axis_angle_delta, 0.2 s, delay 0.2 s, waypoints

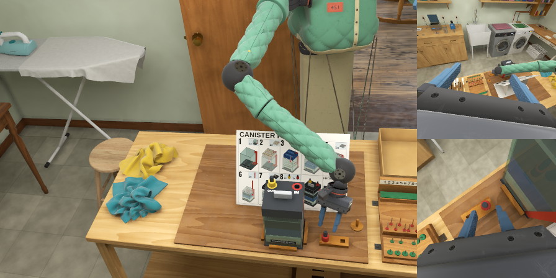R 967 -248 77, 38 -29 -88, -60 -80 0, 42. L 665 135 705, 75 -51 -43, -61 -78 -14, 110. Base. Camera 1973 -524 1394, -76 -6 -64, 3 99 -14

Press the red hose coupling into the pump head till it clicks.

right position: 1.8 -1.3 -3.4; rotation: 0.33 -0.94 0.03 0.1
left position: 0.1 0.0 0.0
base: 0.0 0.0 -0.1
